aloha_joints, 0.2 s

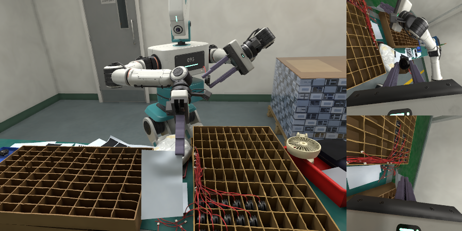R joints 100 51 -96 81 -135 75 -15, 688 -468 205, 62 -51 -60, 46 -38 80, 2. L joints 92 -13 -39 33 -79 95 12, 493 -185 313, -35 -77 -54, -47 -36 81, 35. Torso joints 235. Camera 1130 -766 554, -77 49 -41, 56 83 -6
[1.601, -0.222, -0.687, 0.568, -1.371, 1.665, 0.201, 0.28, 1.743, 0.888, -1.673, 1.411, -2.355, 1.310, -0.263, 0.01, 0.235]

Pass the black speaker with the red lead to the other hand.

[1.601, -0.222, -0.687, 0.568, -1.370, 1.665, 0.201, 0.23, 1.739, 0.889, -1.674, 1.412, -2.357, 1.307, -0.260, 0.04, 0.235]
